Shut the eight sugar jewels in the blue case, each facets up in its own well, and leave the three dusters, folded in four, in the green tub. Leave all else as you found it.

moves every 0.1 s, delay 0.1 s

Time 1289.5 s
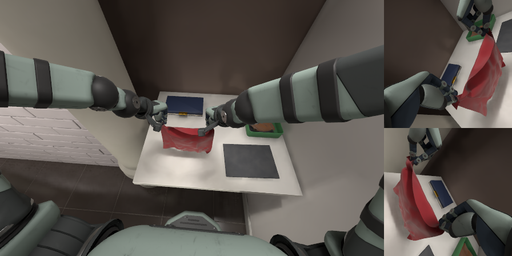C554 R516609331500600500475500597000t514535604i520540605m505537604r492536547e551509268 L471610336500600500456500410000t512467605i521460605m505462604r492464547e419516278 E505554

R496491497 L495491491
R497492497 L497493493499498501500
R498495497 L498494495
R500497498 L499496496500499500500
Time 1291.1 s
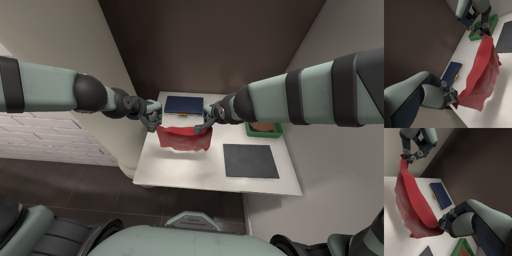C554 R514605330500600500475500597000t514535604i520540605m505537604r492536547e550507264 L468606332500600499460499408000t512467605i521460605m505462604r492464547e417513271 E505554

hold
hold
hold
hold
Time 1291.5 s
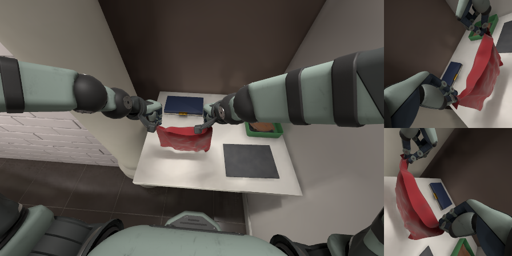C554 R514605330500600500475500597000t514535604i520540605m505537604r492536547e550507264 L468606332500600499460499408000t512467605i521460605m505462604r492464547e417513271 E505554

hold
hold
hold
R501502500 L500502499
R502506501 L500506501
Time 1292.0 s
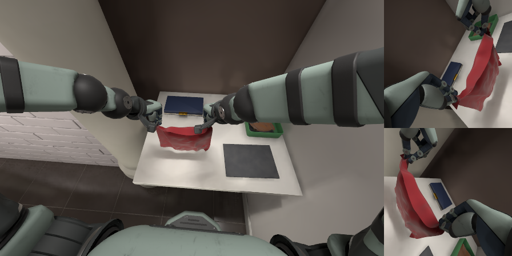C554 R514605330500600500475500597000t514535604i520540605m505537604r492536547e550507264 L468606332500600499460500408000t512467605i521460605m505462604r492464547e417513271 E505554

R502510502 L501510502
R501513503 L501512504
R502516504 L500516505
R502518505 L500518506e500512518
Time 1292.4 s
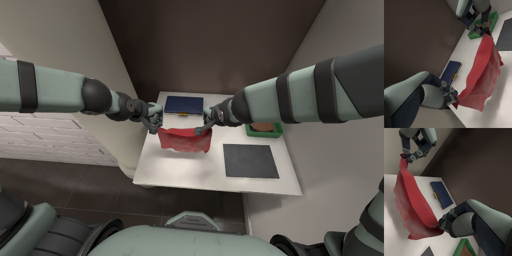C554 R514610332500600500475500597000t514535604i520540605m505537604r492536547e549509268 L468611333500600499460499408000t512467605i521460605m505462604r492464547e417515275 E505554

R502518506 L500518507
R502517507 L500517507
R503515509 L501515508501500500500
R503514509 L502513509
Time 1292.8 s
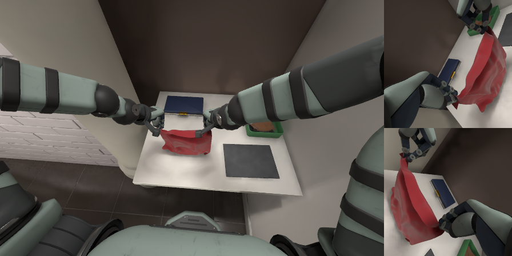C554 R515618335500600500475500597000t514535604i520540605m505537604r492536547e548513275 L468619336500600499460499408000t512467605i521460605m505462604r492464547e418520282 E505554

R502511510 L502511510
R502510511 L502510511
R502510512 L502509512
R501509511 L501509512
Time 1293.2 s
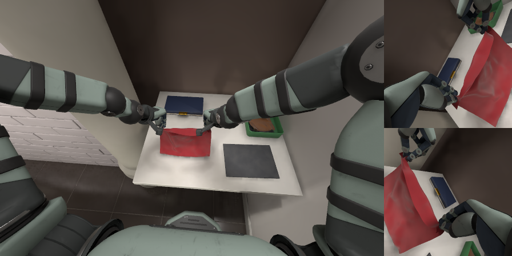C554 R516623340500600500475500597000t514535604i520540605m505537604r492536547e547518281 L468624342500600500460500408000t512467605i521460605m505462604r492464547e419524288 E505554

R502509511 L501509511
R502509511 L502509511
R502509512 L502509512
R502509512 L502509513
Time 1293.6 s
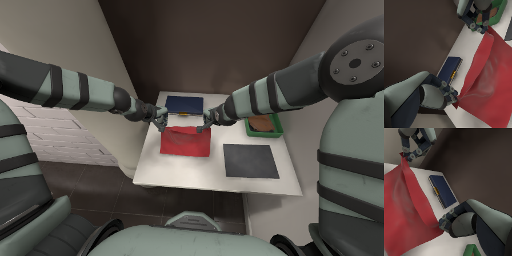C554 R516627346500600500475500597000t514535604i520540605m505537604r492536547e547522285 L469628347500600500460500408000t512467605i521460605m505462604r492464547e421527292 E505554

R502509513 L502508513
R502509514 L502508513
R502508514 L502508514
R502508514 L502507514
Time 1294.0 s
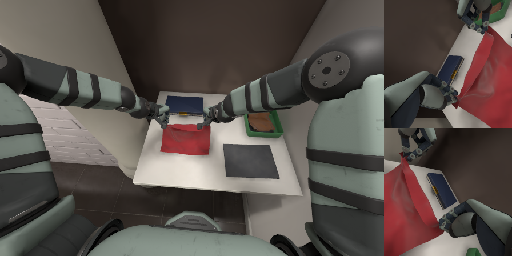C554 R517632352500600500475500597000t514535604i520540605m505537604r492536547e547527290 L469633354500600500460500408000t512467605i521460605m505462604r492464547e423531297 E505554

R502508514 L502507514
R502507514 L502508514
R502507515 L502508515
R502508514 L502507515
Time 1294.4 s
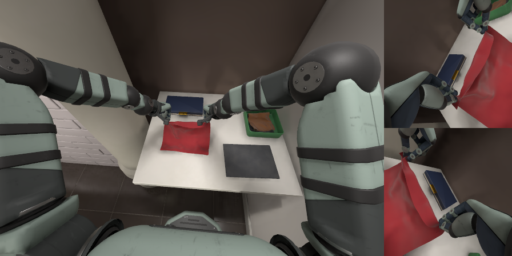C554 R518635359500600500475500597000t514535604i520540605m505537604r492536547e547533294 L470637360500600500460500408000t512467605i521460605m505462604r492464547e426536301 E505554

R502508513 L502508514
R502509513 L502508513
R502510512 L502509512
R502510511 L502509511
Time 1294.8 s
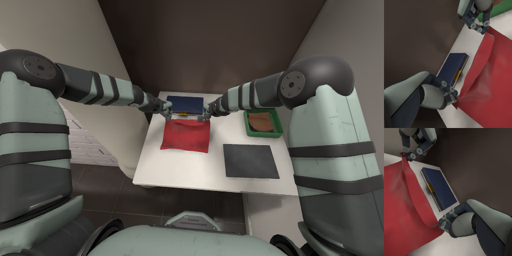C554 R518639365500600500475500597000t514535604i520540605m505537604r492536547e547539297 L470640367500600500460500408000t512467605i521460605m505462604r492464547e429540304 E505554

R502508510 L502509509
R502507507 L502507507
R501505504 L501505504
R500503502 L500503502
